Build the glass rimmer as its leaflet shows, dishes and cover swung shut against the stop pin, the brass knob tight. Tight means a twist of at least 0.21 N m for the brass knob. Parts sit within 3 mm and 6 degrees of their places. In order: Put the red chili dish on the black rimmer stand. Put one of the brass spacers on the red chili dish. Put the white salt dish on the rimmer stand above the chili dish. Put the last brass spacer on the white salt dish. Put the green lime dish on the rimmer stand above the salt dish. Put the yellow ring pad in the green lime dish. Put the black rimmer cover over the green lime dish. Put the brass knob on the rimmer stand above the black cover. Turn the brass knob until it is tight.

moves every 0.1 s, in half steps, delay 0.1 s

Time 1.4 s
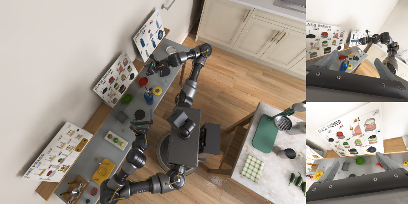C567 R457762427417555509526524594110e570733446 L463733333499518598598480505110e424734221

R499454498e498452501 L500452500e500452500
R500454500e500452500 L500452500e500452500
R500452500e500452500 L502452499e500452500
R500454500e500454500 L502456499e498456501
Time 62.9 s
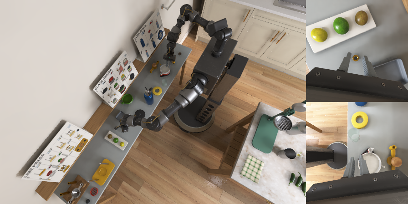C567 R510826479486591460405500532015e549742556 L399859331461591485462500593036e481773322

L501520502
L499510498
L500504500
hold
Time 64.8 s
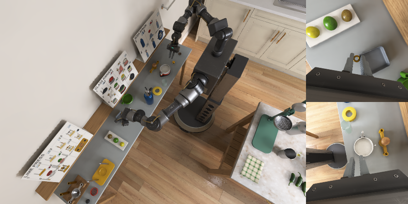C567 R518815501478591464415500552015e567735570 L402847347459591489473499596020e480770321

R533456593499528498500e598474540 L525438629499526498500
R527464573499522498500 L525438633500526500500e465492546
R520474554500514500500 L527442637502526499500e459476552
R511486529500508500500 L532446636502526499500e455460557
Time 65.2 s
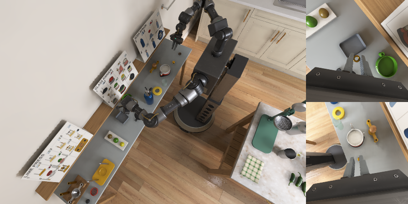C567 R524807518472590468425500566015e587729579 L407835371457590496490500599020e476768327

R503496512 L533450635501526497500e452446563
L535454634499524498500e452440570
L538458635499524498500e455440578
L545462635500526500500e460434579
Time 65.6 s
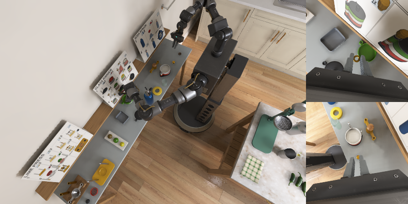C567 R525806520471590469427500568015e591729581 L413826397458591503506500600020e467759339

L551468633500528500500e464428585
L562476631500530500500e474424590
L570484626499532498500e478434592
R500498500 L580494620501534497500e483456586
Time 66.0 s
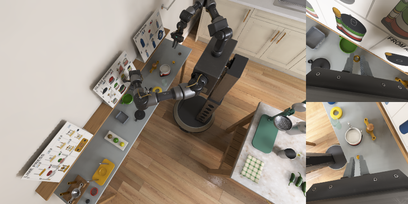C567 R525806520471590469427500568015e591729580 L424820423459591510525500597020e460746355

L592504612502534499500e489472583
L604514605502536499500e491488584
L612522595500538500500e495498581
L614528587500538500500
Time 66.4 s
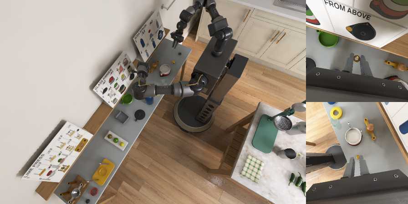C567 R525806520471591469427500568015e591729580 L442821444463591520547500589020e457739372

L621532582500540500500
L620536578502540499500
L621540572501542497500
L616540564501540497500
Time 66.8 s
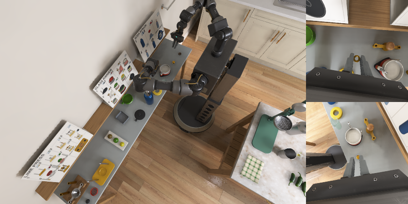C567 R525806520471590469427500568015e591729580 L464828460469591529568500573020e457743388

L606538556500536500500e512530580
L586530543500530500500
L562522531500522500500
L534512516502512499500
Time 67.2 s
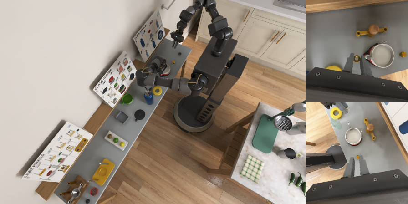C567 R525806520471590469427500568015e591728580 L483834470477591534583500556020e460749403

L513506506502506499500
hold
L500500500
hold
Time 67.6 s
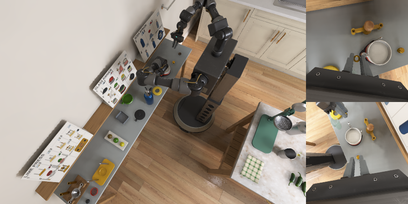C567 R525806520471590469427500568015e591728580 L486836471478591536585499552020e461751406

hold
hold
hold
hold
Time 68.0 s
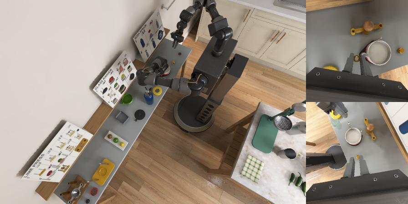C567 R525806520471590469427500568015e591728581 L486836471478591536585499553020e461751406

hold
hold
L501500497
hold
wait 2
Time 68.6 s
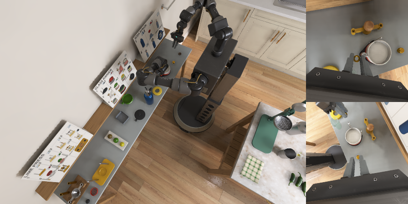C567 R525806520471590469427500568015e591728581 L486836471478591536585499553020e460751406

hold
L512500516
L523498533
L530498540498498501500
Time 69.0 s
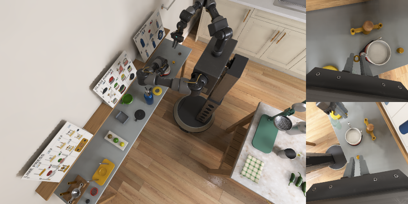C567 R525806520471591469427500568015e591728581 L487836472479591536585499553020e461751406

L524498534
L518500524
L510504512
L505512504
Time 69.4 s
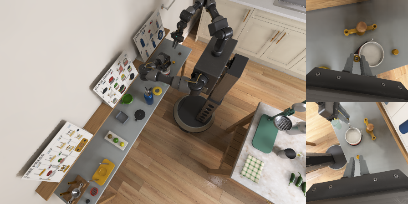C567 R525806520471590469427500568015e591728580 L492836479478591535585500553020e464751416

L502520499
L500524500
L500526500
L500530500
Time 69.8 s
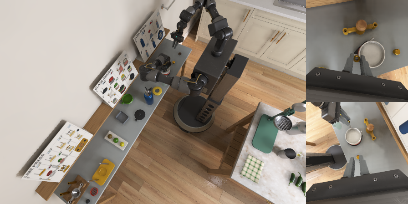C567 R525806520471590469427500568015e591728580 L492839479478591535585500553020e465754417

L500534500502500499500
L499534498
L501532497
L499524498
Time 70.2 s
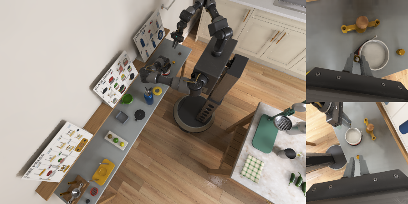C567 R525806520471590469427500568015e591728581 L492846479478591536585499553020e465759416

L501518497
L501510497
hold
hold
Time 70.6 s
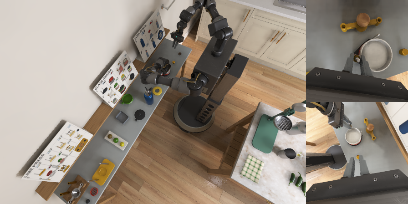C567 R525806520471590469427500568015e591728581 L492849479478591536585499553020e465763415

hold
L499500498498500501515
L499500498498500501507
hold
hold
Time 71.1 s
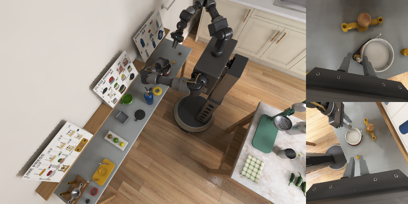C567 R525806520471590469427500568015e591728581 L491849479478591535585500553034e465763415

hold
hold
L500486500
L499464498e493464504
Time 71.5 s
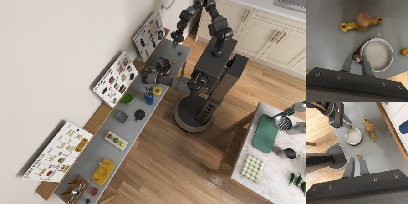C567 R525806520471590469427500568015e591728581 L492849479478591535585500553027e465763415

L492434495
L484408489
L463394476500500500495
L439396460
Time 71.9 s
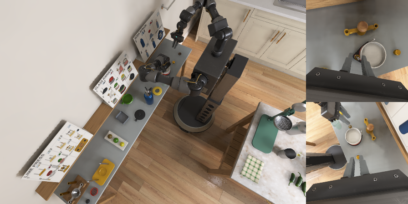C567 R525806520471590469427500568015e591729580 L490835478478591536585500553027e464753415

L414410446
L397430435
L391452429e481468365
L386468425
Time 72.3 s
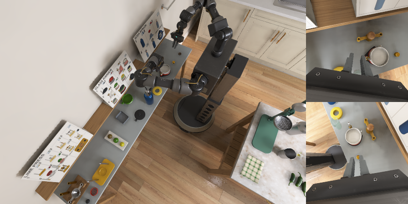C567 R525806520471590469427500568015e591729580 L473819467478591536585500553022e459740397

L385478423
L386486421
L388490417
L389492414
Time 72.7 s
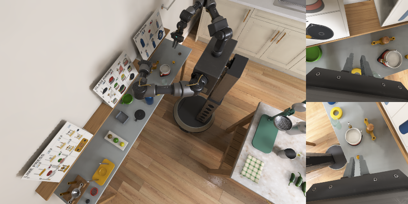C567 R525806520471590469427500568015e591729580 L452815452478591536585500553022e458738372

L392494407500498500500e518504408
L397496404500496500500e520502416
L406504396501490502500e524504418
L419516390503484505500
